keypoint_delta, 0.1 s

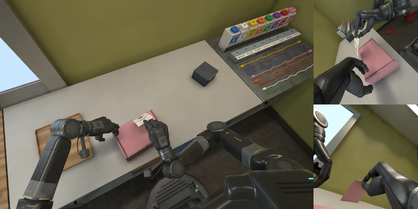R -22 658 283, -50 37 78, -5 -91 41, 0, tips 15 41 123, 17 50 125, 7 45 63, -10 43 56, -22 41 51. L -188 720 240, -1 100 -1, -84 -1 -54, 40, tips 15 -19 124, 24 -74 125, 6 -74 125, -10 -40 66, -22 -39 60. Base. Camera 859, 3 87 49, 100 -4 0

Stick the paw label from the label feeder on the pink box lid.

R479504478499494503500493502t506522490i506471482m500500500r500499500l501500501 L500500500496501498503501502t500500500i500500500m500500500r500499499l500500499 B500500500
